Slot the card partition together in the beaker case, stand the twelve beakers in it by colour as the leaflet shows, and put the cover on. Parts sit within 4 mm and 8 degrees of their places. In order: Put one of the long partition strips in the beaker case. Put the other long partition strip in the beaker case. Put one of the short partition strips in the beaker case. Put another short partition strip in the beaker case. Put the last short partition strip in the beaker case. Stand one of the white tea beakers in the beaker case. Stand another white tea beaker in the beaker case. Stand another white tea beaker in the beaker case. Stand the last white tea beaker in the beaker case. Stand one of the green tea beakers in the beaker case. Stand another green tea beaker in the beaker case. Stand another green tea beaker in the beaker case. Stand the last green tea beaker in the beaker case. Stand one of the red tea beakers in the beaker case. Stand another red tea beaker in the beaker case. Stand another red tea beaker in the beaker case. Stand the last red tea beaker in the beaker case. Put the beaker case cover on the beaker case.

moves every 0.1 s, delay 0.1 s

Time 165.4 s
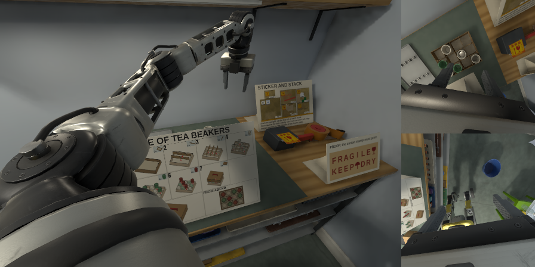C536 R591533242500600500562500421110e596492172 L534552399509598519591500458066e475523348 E552536

hold
L491504499
L480507497501500500500
L467512496501500499500
L459515494501500499500
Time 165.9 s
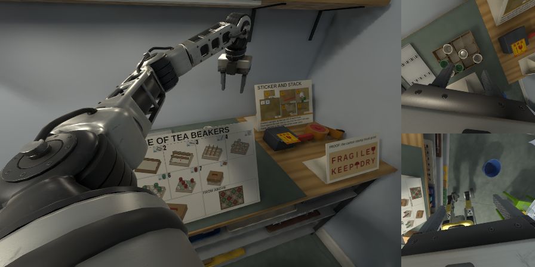C536 R590533242500600500562500421110e596492172 L530553398509598520591500458066e470524349 E552536

L453517493501500499500
L450518493502500499500
L449519493502500499500
L449519493501500499500
L449519493501500499500
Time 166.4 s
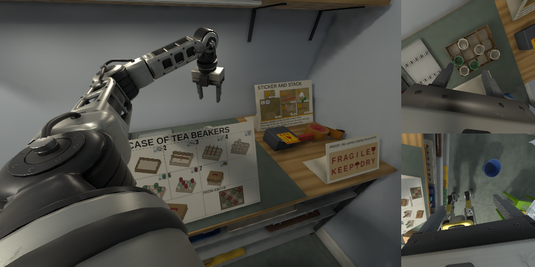C536 R591533242500600500562500421110e596492171 L505562395511597523591500458066e442531345 E552536

L449519493502500499500
L449519492
L449519492501500500500
L449519493502500499500e463499468
L448519493e466500465
